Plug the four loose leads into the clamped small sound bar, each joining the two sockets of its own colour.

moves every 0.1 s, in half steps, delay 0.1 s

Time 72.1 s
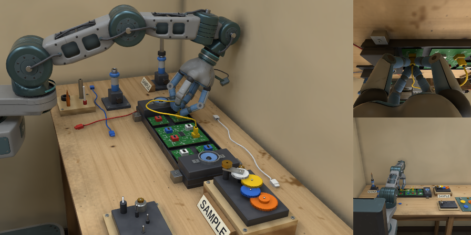C526 R506635529451585480470462413010t500481656i521500656m500510653r489500654e470573521

R500500502t500495500i504500500m500505500r495500500
R500500502t500492501i507500500m500512502r489500502
R500494502t500491501i508500500m500513503r488500503
R500488500t500496501m500512503r490500503
Ri500500501r493500502
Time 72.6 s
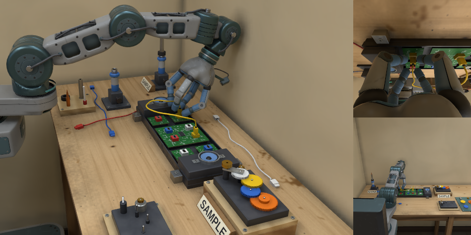C526 R506634529450584480470462412034t500471657i531500657m500524656r476500656e470573522

Rm500504501
Rm500503501
hold
hold
R500496500e500494504
R500484500e500482504
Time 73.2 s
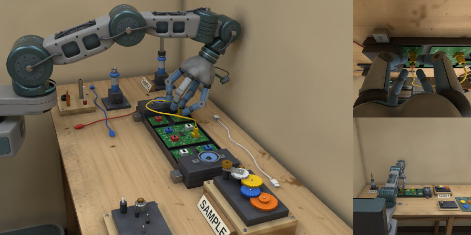C526 R506634529450584480470462412038t500472657i529500658m500528657r472500657e470573522

R500466502e500468502
R500452500e500458502
R500450500e500456502
R498454500e500458500
R498462500e500464500
